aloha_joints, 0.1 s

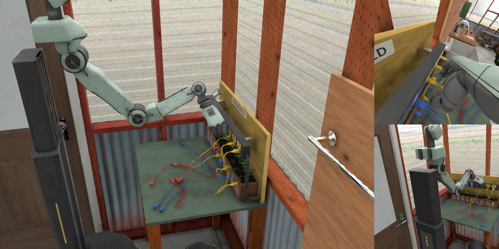R joints 3 34 82 -32 -94 81, 758 -143 281, 31 6 -95, 6 -100 -5, 13, tips 22 33 128, 23 78 131, 8 54 85, -13 50 76. Torso joints 832. Base. Camera 287 -1622 1121, 17 88 -45, 98 -20 -2
[0.059, 0.597, 1.433, -0.564, -1.642, 1.413, 0.12, 0.022, 0.033, 0.128, 0.023, 0.078, 0.131, 0.008, 0.054, 0.085, -0.013, 0.050, 0.076, 0.832, 0.000, 0.000, 0.000]

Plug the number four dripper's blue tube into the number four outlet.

[-0.013, 0.525, 1.583, -0.598, -1.669, 1.209, 0.10, 0.022, 0.034, 0.129, 0.024, 0.079, 0.131, 0.008, 0.053, 0.089, -0.013, 0.048, 0.080, 0.832, 0.000, 0.000, 0.000]
